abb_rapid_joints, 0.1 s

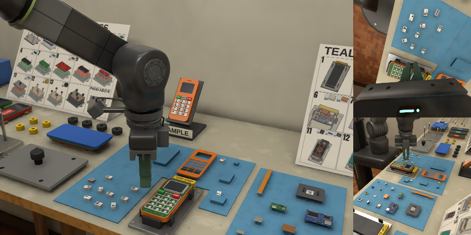R joints 26 23 101 0 56 38, 384 -233 55, 0 0 -100, 91 42 0, 8. Torso joints 380. Camera -156 -531 454, 84 36 -40, 40 -92 1
MoveAbsJ [26.4,23.1,101.1,0.1,55.6,38.4], vmax, fine, tool0;
g_MoveTo 8.0;
Set_torso [380.0];

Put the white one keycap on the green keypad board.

MoveAbsJ [29.5,23.9,99.5,0.0,56.5,54.1], vmax, fine, tool0;
g_MoveTo 5.5;
